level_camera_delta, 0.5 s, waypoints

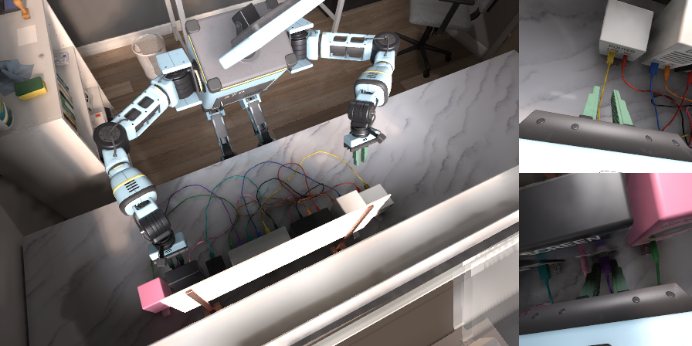R -274 1027 232, 17 91 -38, -91 -1 -42, 19. L 379 969 611, 18 91 -38, -91 0 -42, 22. Base. Camera 1069, 0 87 50, 100 0 0

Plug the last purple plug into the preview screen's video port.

R502499495501500500481 L500500500500499499500 B500499500
